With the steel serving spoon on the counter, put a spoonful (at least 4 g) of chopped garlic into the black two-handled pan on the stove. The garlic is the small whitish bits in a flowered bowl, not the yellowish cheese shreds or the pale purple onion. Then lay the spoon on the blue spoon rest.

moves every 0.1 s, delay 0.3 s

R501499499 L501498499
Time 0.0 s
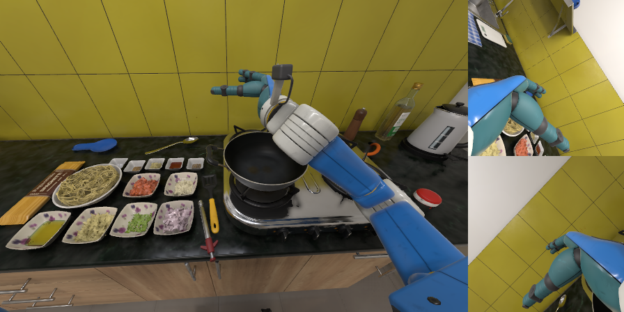C539 R500527353414497551551494586096t515488623i521606624m504606625e592584308 L376543300558487580577475441096t515512623i521394624m504394625e396615214 E497539

hold
L502499503
L502500508499501501500
L503500515498502502500e493497511
L503501522496503503500e489495517
L504503530495504504500e487493521
L506504536494504505500e485490524
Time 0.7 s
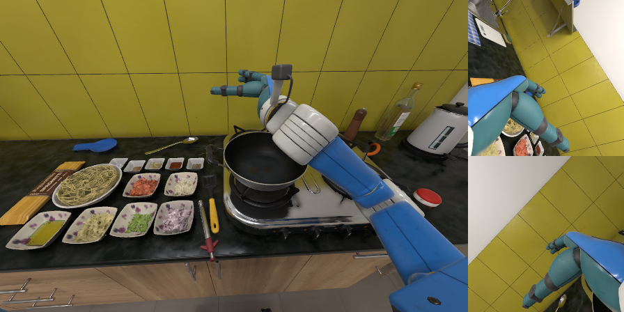C539 R500527353414498551551494586096t515488623i521606624m504606625e592584309 L377544305560490580576475440096t515512623i521394624m504394625e394614216 E497539

L508504541493504506500e484488527
L510504545492504508500e482485530
L511506550490504510500e481480533
L512507552489503513500e481477535
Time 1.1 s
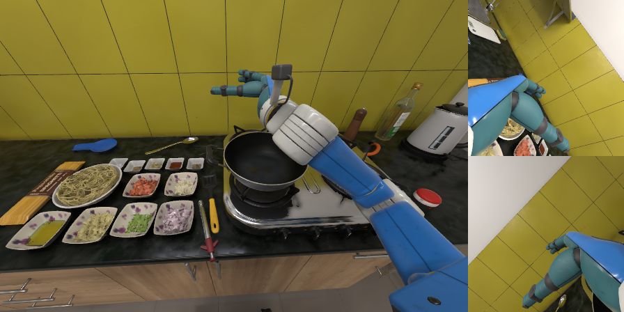C539 R500527353414498551551494586096t515488623i521606624m504606625e592584308 L378546317564499577574475438096t515512623i521394624m504394625e389611225 E497539

L513508554488502515500e480472536
L512509554487501518500e481469536
L508510552486499520500e482464535
L503510549485497523500e484460534
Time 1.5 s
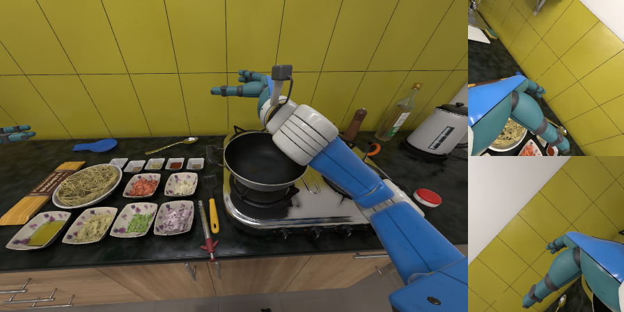C539 R500527353414498551551494586096t515488623i521606624m504606625e592584308 L383550338566520572575478437096t515512623i521394624m504394625e381602238 E497539

L496510545484495525500e485457532
R502498498 L486507539484492528500
L476504532485489529500
L469501523485488528500e491451519
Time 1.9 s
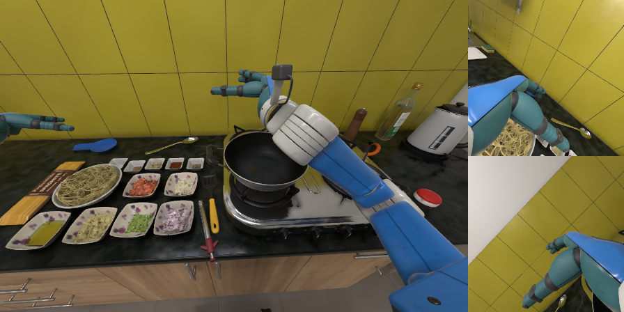C539 R500527353414498551551494586096t515488623i521606624m504606625e592584308 L383556357554552566581488443096t515512623i521394624m504394625e375588251 E497539

L470503515484490524500e492451512
L478510507483493516500e494454508
L488520500481496506500e496460503
L493527493480497499500e497464500
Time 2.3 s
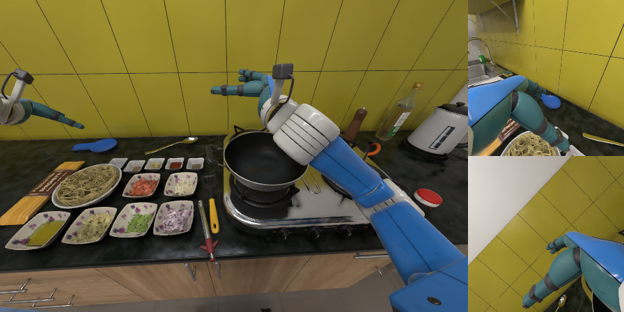C539 R500527353414498551551494586096t515488623i521606624m504606625e592583308 L370560368518582554589509456096t515512623i521394624m504394625e371568259 E497539

Re500501500 L492528486481496495500e498467498
L487527480482494493500e499469495
L482522475483492492500e499472493
L478519471485490492500e500473493
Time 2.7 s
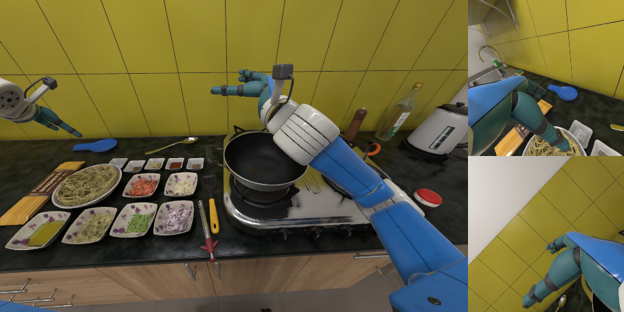C539 R500527353414498551551494586096t515488623i521606624m504606625e592583308 L366570365517592535591499458096t515512623i521394624m504394625e369553259 E497539

L477515469487489492500e500477491
L475512467488488492500e500481490
L476508468490489492500e500484490
L477507468492489493500e500486490
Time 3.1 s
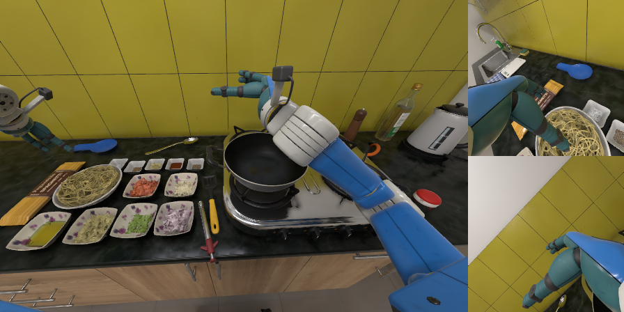C539 R500527353414498551551494586096t515488623i521606624m504606625e592584308 L358579354524596518594482472096t515512623i521394624m504394625e369543255 E497539

L480505470494489494500e501486489
L483503473494490494500e501489492
L486501477495491495500e501492494
L489501481497493496500e500495495
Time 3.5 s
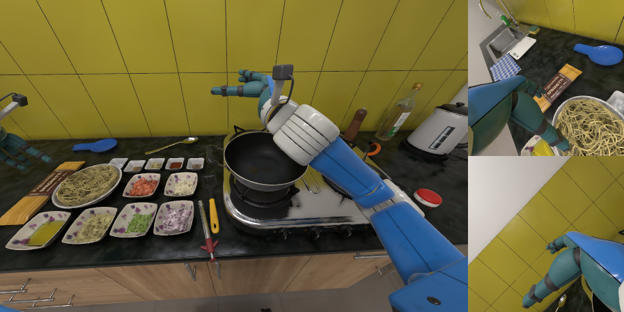C539 R500527353414498551551494586096t515488623i521606624m504606625e592583308 L349583342531594511595470490096t515512623i521394624m504394625e369536250 E497539

L492500485498494497500e500496495
L494499489499496498500
L498499493499498499500
hold
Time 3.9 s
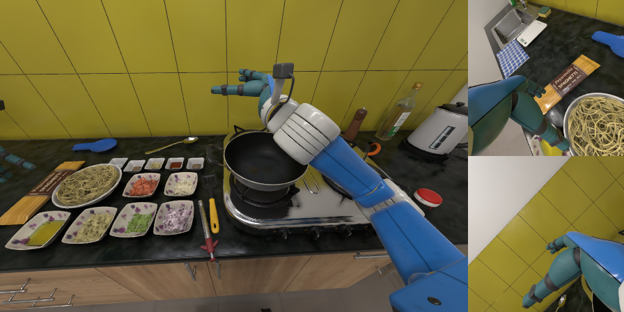C539 R500527353414498551551494586096t515488623i521606624m504606625e592583308 L344584334536593510593464501096t515512623i521394624m504394625e369533247 E497539

hold
hold
hold
hold
L502496499
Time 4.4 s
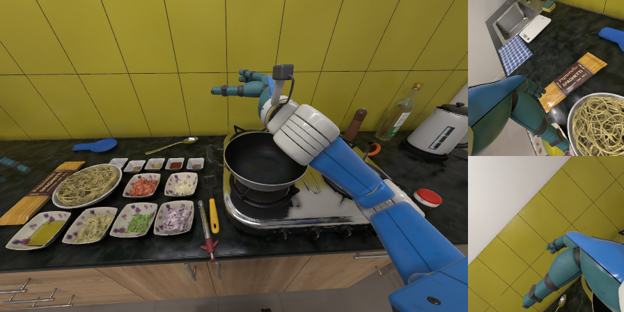C539 R500527353414498551551494586096t515488623i521606624m504606625e592584308 L344584333537592510593463503096t515512623i521394624m504394625e369533247 E497539

L503496498
hold
hold
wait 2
B498503495
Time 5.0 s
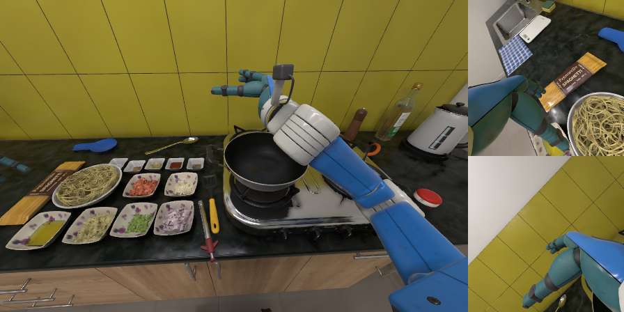C539 R500527353414498551551494586096t515488623i521606624m504606625e592584308 L344584333537592510593463503096t515512623i521394624m504394625e369533246 E497539

B496508487
B493515477
B490522467
B487528457
B485533449
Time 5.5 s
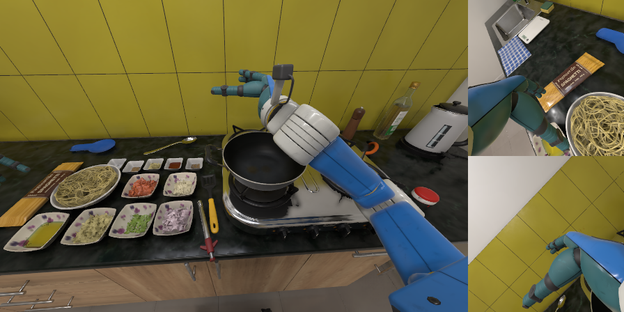C539 R500527353414497551551494586096t515488623i521606624m504606625e591584308 L343583333537593510593463503096t515512623i521394624m504394625e368533246 E497539

B483538441
B481543434
B479547427
B478550423
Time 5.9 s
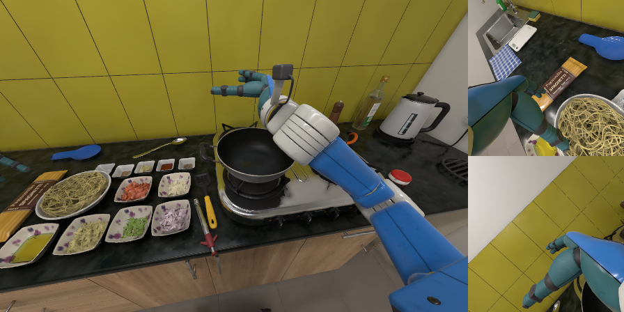C539 R500527353414497551551494586096t515488623i521606624m504606625e591584305 L344583333537593510593463503096t515512623i521394624m504394625e367533248 E497539

B477553417
L498499499 B477554416
B476556414
B476557414
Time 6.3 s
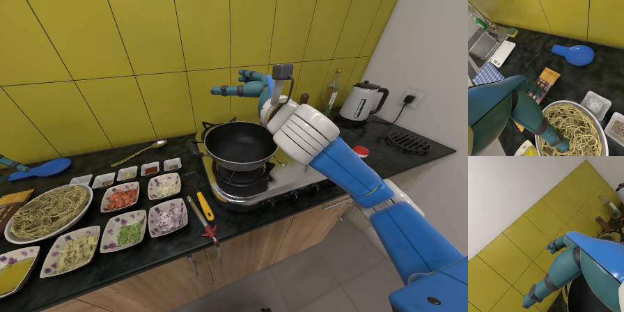C539 R500527353414497551551494586096t515488623i521606624m504606625e591584304 L344583333537593510593463503096t515512623i521394624m504394625e367533249 E497539

B476557413
B477555415
B478552419
B479550423
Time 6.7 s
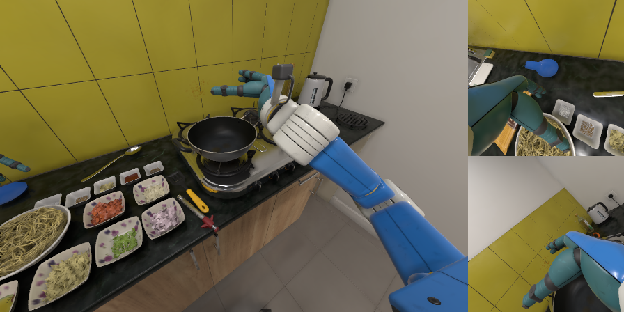C539 R500527353414497551551494586096t515488623i521606624m504606625e591584304 L344583333537592510593463503096t515512623i521394624m504394625e367533249 E497539

B480546428
B482542435
B483537442
B486531451
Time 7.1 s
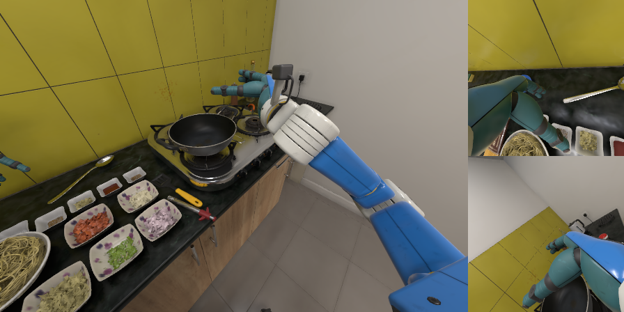C539 R500527353414498551551494586096t515488623i521606624m504606625e592584308 L344584333537592510593463503096t515512623i521394624m504394625e370533247 E497539

B488526459
L503497500500500500500 B490521468
B493514479
B497506489
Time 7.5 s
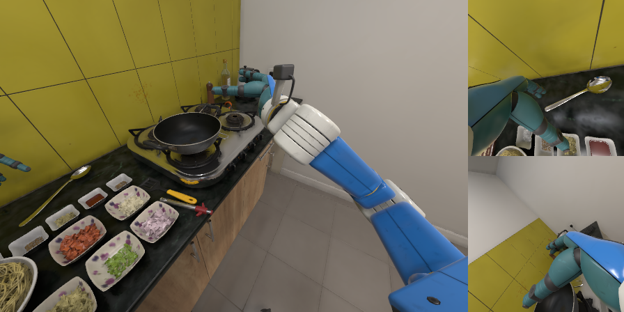C539 R501527353414498551551494586096t515488623i521606624m504606625e593584308 L344584333537592510593463503096t515512623i521394624m504394625e370533247 E497539

hold
hold
hold
hold
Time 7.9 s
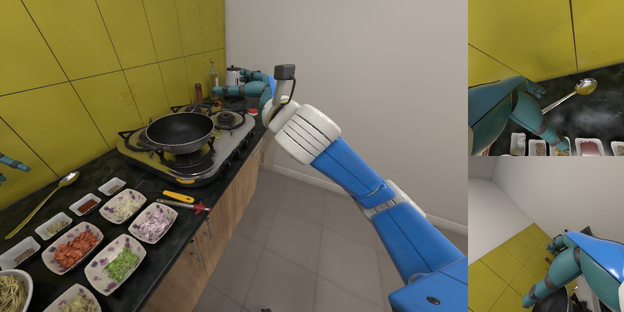C539 R501527353414498551551494586096t515488623i521606624m504606625e594584308 L345584333537592510593462503096t515512623i521394624m504394625e371533247 E497539

hold
hold
hold
hold
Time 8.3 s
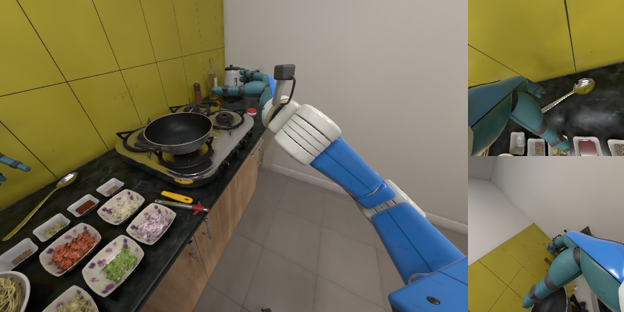C539 R500527353414497551551494586096t515488623i521606624m504606625e592584308 L344583333537592510593463503096t515512623i521394624m504394625e369533247 E497539

L502498499
hold
hold
E510501
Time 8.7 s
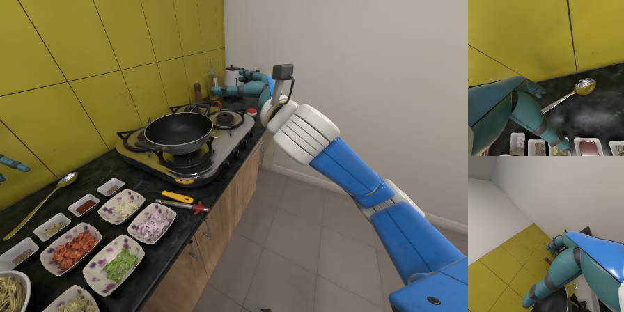C539 R500527353414498551551494586096t515488623i521606624m504606625e592584308 L344584333537592510593462503096t515512623i521394624m504394625e369533247 E497539

E535502
E570505
E601507
E618508
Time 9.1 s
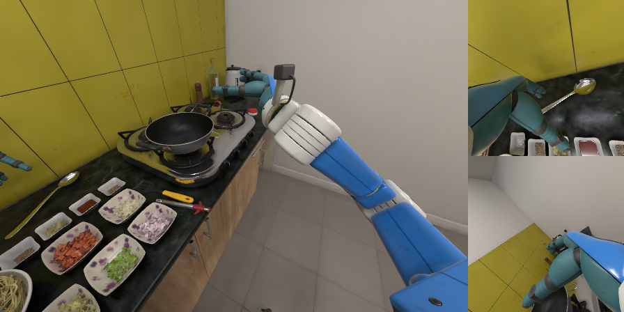C540 R508527353417498556556494582096t515488623i521606624m504606625e597584302 L351583343538592507593462497096t515512623i521394624m504394625e371533255 E501540

E614508
E591507
E556504
hold
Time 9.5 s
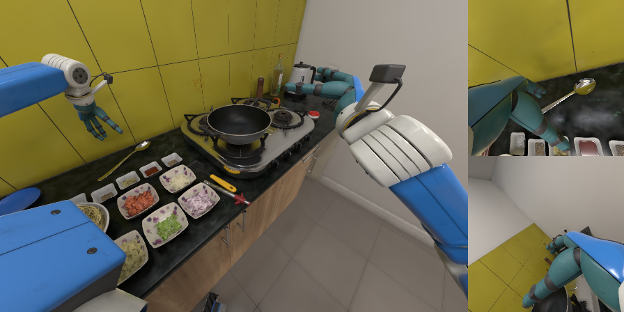C541 R561526338451498587587494549096t515488623i521606624m504606625e619583253 L416583399537592490582462456096t515512623i521394624m504394625e395532311 E527541

hold
hold
hold
hold
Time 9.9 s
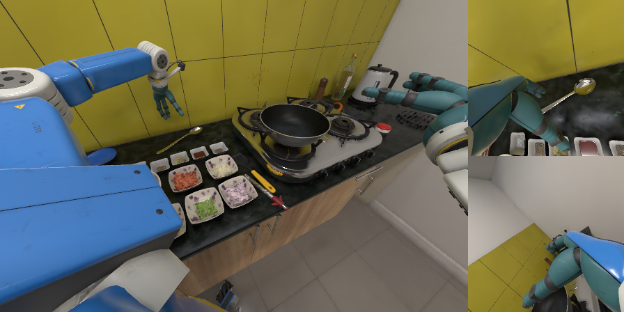C542 R576526329463498593593494537096t515488623i521606624m504606625e621583237 L440583409535592485575462446096t515512623i521394624m504394625e407532325 E535542

hold
L500500499t500492501i500507501m500508500
L500502500t500489501i500512501m500512500
L499505501500501500500t500488501i500514501m500512500
L498507501t500488500i500511500m500512500
L498509502500502500500t500488500i500511500m500512500
L498510502t500487500i500511500m500512500
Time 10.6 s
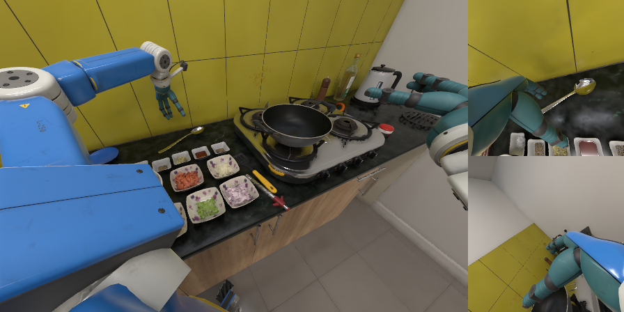C542 R576526328464498593593494536096t515488623i521606624m504606625e621583237 L440584410535592485575462445085t515503624i521404626m504403625e408533326 E535542

L498510502t500487500i500511500m500512500
L498510502500501500500t500489500i500511500m500512500
L498510502501502500500t500490500i500512500m500512500
L498510502t500491500i500513500m500512500
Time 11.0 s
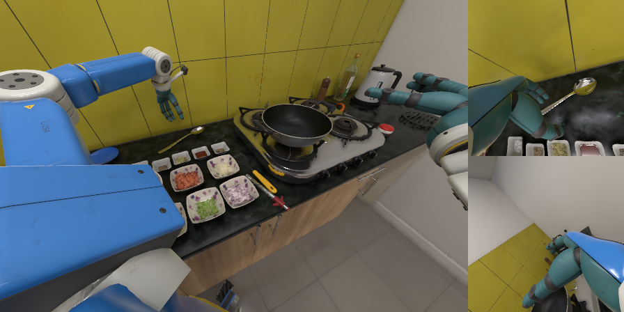C542 R576526328463498593593494536096t515488623i521606624m504606625e621583237 L440588411535592484574462444057t515489624i521418626m504417625e408534327 E535542

L498510502500502500500t500491500i500506500m500505500
L498510502t500495500i500506500m500505500
L499510503500501500500t500496500m500504500
L499510503501501500500t500500499i500502500m500501500
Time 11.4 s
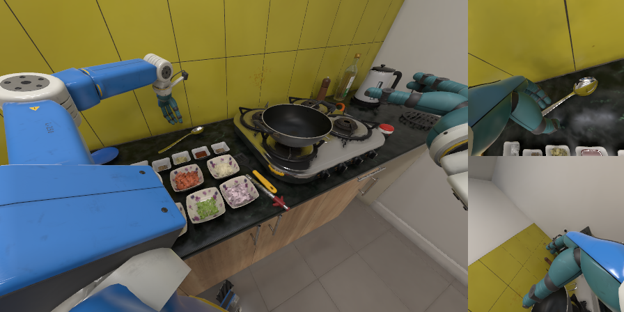C542 R576526328463498593593494536096t515488623i521606624m504606625e621583237 L439592412535592483572463442030t515477625i521432626m504432625e408535327 E535542

L498509502501502500500t500493498i500505498m500503499
L497509502t500498500i500500499m500501500
L498509502500501500500t500495499i500503499m500502499
L498510502500501500500t501492498i500505499m500503499
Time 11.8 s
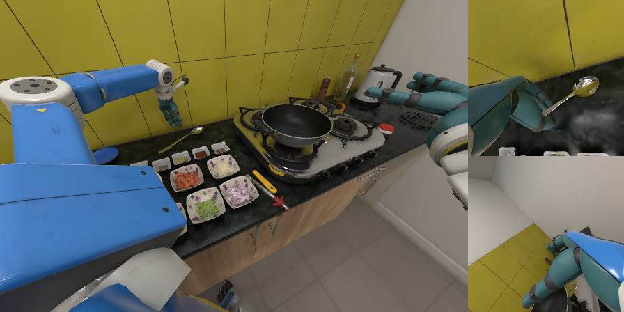C542 R576526328463498593593494536096t515488623i521606624m504606625e621583236 L438598414534592482571462440022t515472624i521437625m504435625e409537328 E535542

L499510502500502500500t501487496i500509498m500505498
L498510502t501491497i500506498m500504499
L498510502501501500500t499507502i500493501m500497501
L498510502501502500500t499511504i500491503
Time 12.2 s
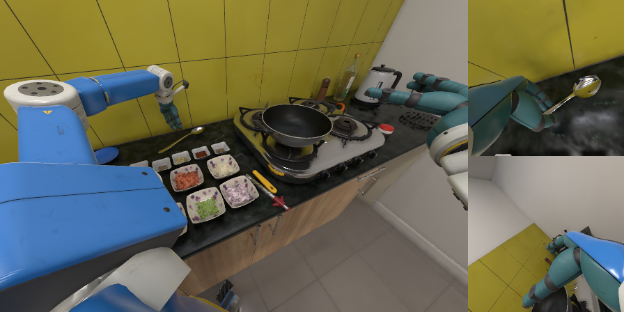C542 R576526328463498593593494536096t515488623i521606624m504606625e621583236 L437602415534592482570462440011t516465622i521441624m504438624e409539329 E535542

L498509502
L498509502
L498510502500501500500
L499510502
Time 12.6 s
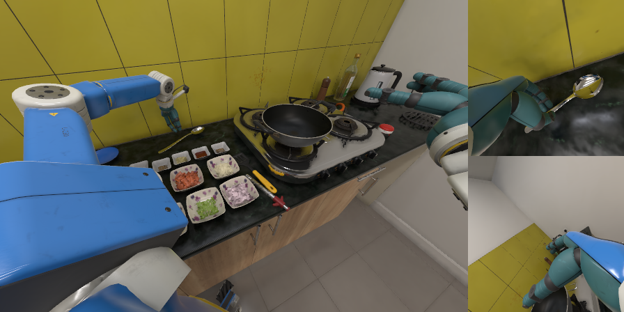C542 R576526328463498593593494536096t515488623i521606624m504606625e621583237 L436607417534592481568462437018t515469624i521436626m504436625e410541330 E535542

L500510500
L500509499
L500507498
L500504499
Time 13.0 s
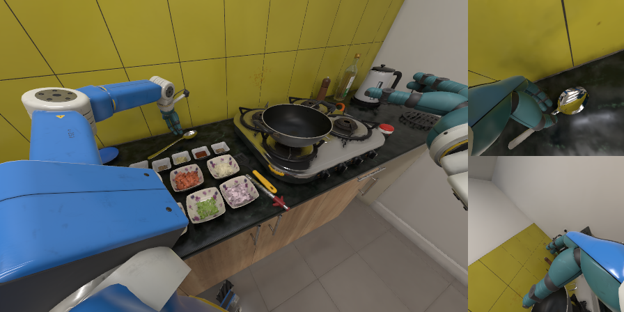C542 R576526328463498593593494536096t515488623i521606624m504606625e621583236 L435611418534592481568462437020t515471625i521436626m504436625e411543331 E535542

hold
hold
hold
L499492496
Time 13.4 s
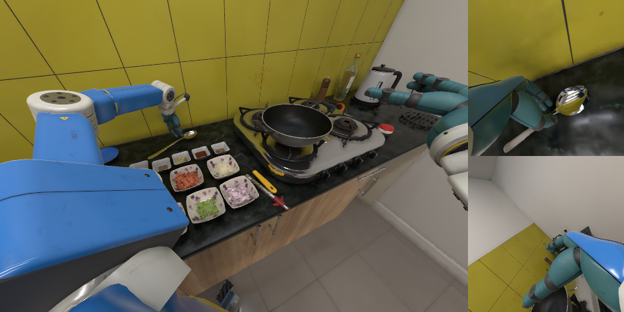C542 R576526328463498593593494536096t515488623i521606624m504606625e621583236 L435614418534592481568462437020t515471625i521436626m504436625e411544332 E535542

L496488493
L488487484500501501500
L481492476
L480498474500501500500
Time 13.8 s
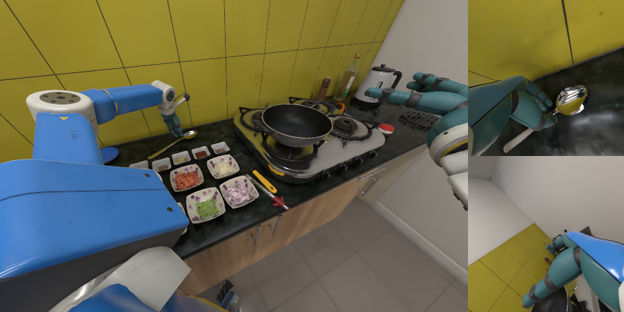C542 R576526328463498593593494536096t515488623i521606624m504606625e621583236 L435612417534592481568462437020t515471625i521436626m504436625e410543331 E535542

L484505479500501500500
L491508487
L497507495
L501504499
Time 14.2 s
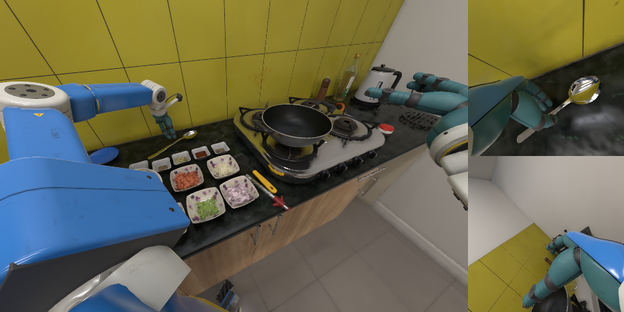C542 R576526328463497593593494536096t515488623i521606624m504606625e621583237 L428612409533593481567463436020t515471625i521436626m504436625e404537324 E535542

hold
hold
hold
hold
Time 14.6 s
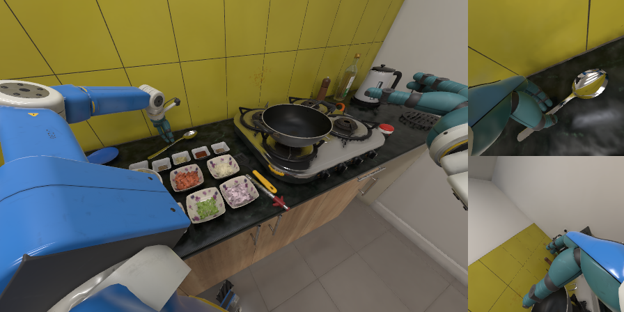C542 R576526328463498593593494536096t515488623i521606624m504606625e621583236 L427615408532593480567463436020t515471625i521436626m504436625e404537323 E535542

L500498499
L499500499500500499500
L499502499
L499504498
L500504499
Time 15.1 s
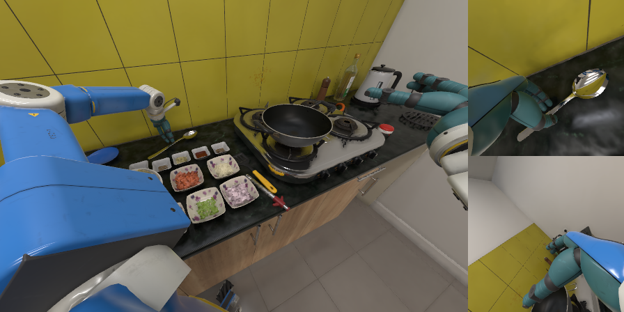C542 R576526328463498593593494536096t515488623i521606624m504606625e621583236 L427615408533592480567463436020t515471625i521436626m504436625e404537323 E535542

L500504499
L500504498
L501504497
L502504497
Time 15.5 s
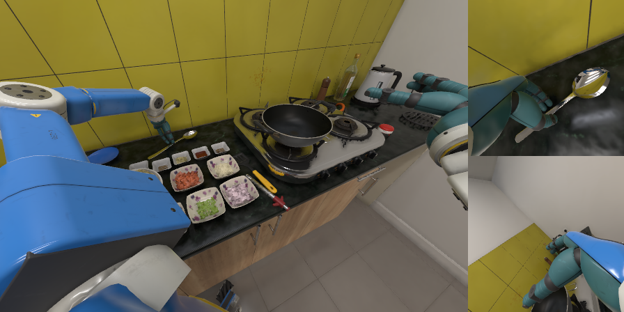C542 R576526328463498593593494536096t515488623i521606624m504606625e621583237 L427617408533592480567462436020t515471625i521436626m504436625e404538324 E535542

L502504498
L501505498
L500505498
L500498498i500499500
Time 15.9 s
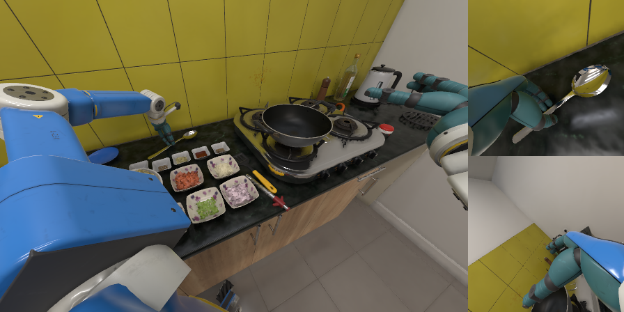C542 R576526328463498593593494536096t515488623i521606624m504606625e621583237 L427620408533592480567462436020t515471625i521436626m504436625e404539324 E535542

hold
Li500498500
hold
hold
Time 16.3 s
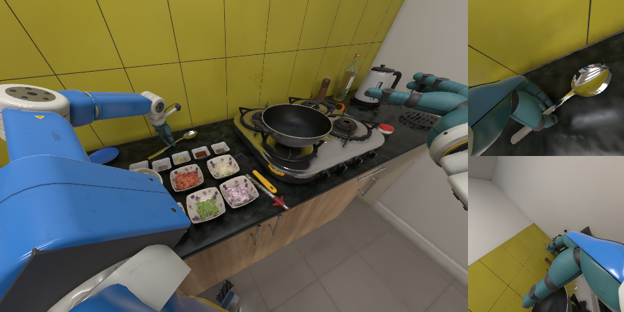C542 R576526328464498593593494536096t515488623i521606624m504606625e621583237 L427620408533592480567462436020t515471625i521436626m504436625e404539324 E535542

hold
L501497499501501500500
Lt500494500i500505500m500504500
L501497499
Lt500494500i500506500m500504500
Lt500494500i500506500m500505500
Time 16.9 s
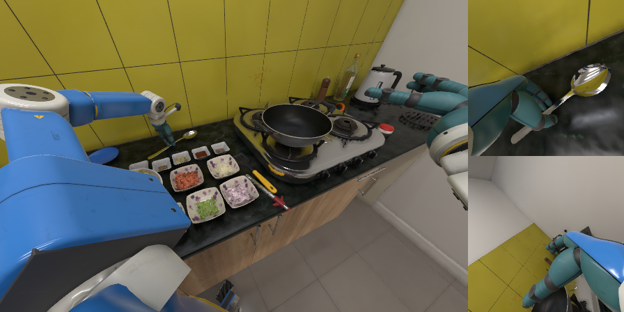C542 R576526328463498593593494536096t515488623i521606624m504606625e621583237 L427619408533592481566463435019t515470625i521436626m504436625e404539324 E535542

Lt500495500i500506500
Lt500499500i500506500m500505500
Lt500497499m500501500
Lt501484494i499508496m500504498
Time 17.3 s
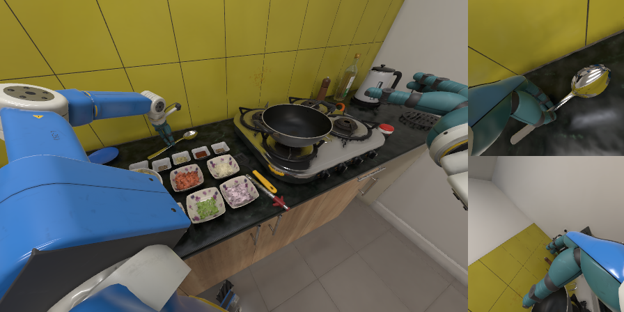C542 R576526328463498593593494536096t515488623i521606624m504606625e621583237 L427619408533592481566463435006t515464625i521444626m504442625e404539324 E535542

Lt503471488i499515492m500507496
Lt505464481i498521488m500510494
Lt505466483i498520490
L500498499t505470484m501510495
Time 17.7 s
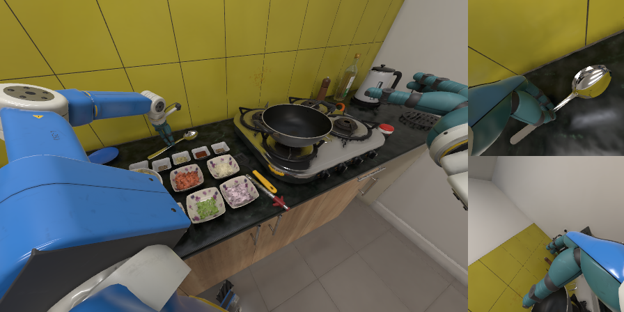C542 R576526328464498593593494536096t515488623i521606624m504606625e621583237 L428619408533592481566463435001t515461624i521447625m504443625e404538324 E535542

hold
L500497499t506470484
L500496498m500511495
L500494498
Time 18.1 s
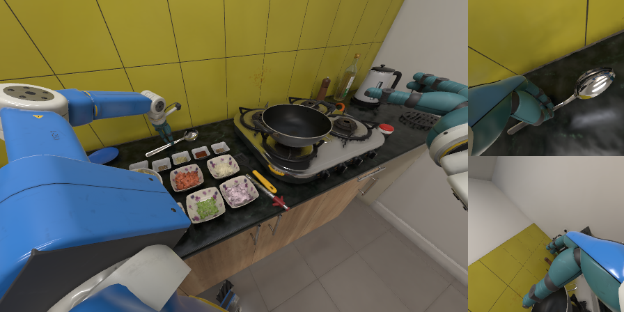C542 R576526328464498593593494536096t515488623i521606624m504606625e621583237 L428619408533592480566463435000t514458623i522448624m504444624e404538324 E535542

L501492497
L502488495
L504484491
L506477487
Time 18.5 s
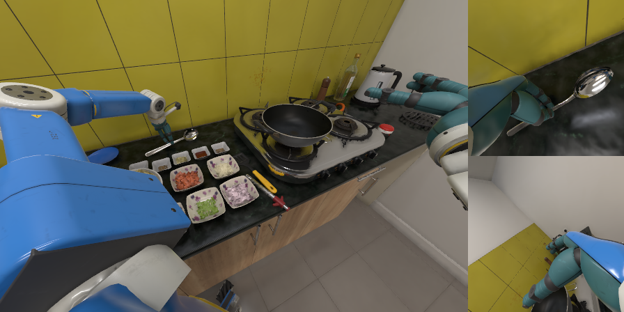C542 R576526328463498593593494536096t515488623i521606624m504606625e621583237 L428618407533592480566463435000t514458623i522448624m503444624e404538323 E535542

L508472483
L509470480
L508473481
L505482487
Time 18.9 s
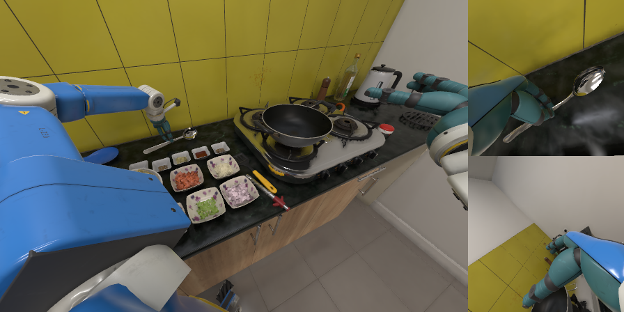C542 R576526328463498593593494536096t515488623i521606624m504606625e621583236 L430611403533592481566463435000t515459623i522448625m503446624e402533320 E535542

L502491494
Li497520490m502508496
hold
hold
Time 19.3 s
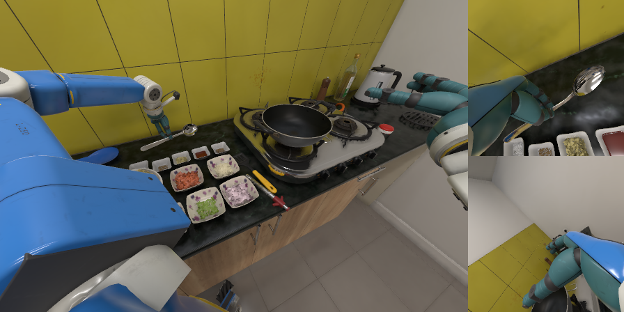C542 R576526328464498593593494536096t515488623i521606624m504606625e621583237 L432604399533592481566463435000t515459623i522448625m503446624e401528316 E535542

hold
L504493494502502502500
L509487489503504504500
L516478482505507508500
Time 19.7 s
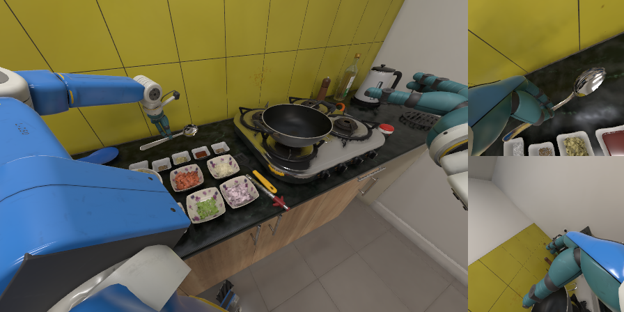C542 R576526328463498593593494536096t515488623i521606624m504606625e621583237 L432604398533592480566463435000t515458623i522447625m505446624e401528316 E535542

L522471475507509511500
L526466471509512513500
L527467469509513513500
L527475470508513513500
